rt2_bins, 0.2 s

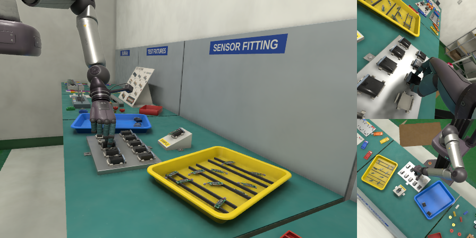R 339 -79 835, -1 0 -100, -2 -100 0, 14, tips 15 26 124, 16 67 125, 7 45 63, -10 42 56, -22 42 51. Base. Camera 208 -797 1096, 46 86 -23, 89 -46 7

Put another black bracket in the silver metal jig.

0 129 128 126 128 128 126 254 127 121 130 127 134 130 128 128 128 128 128 128 128 128 128 128 128 128
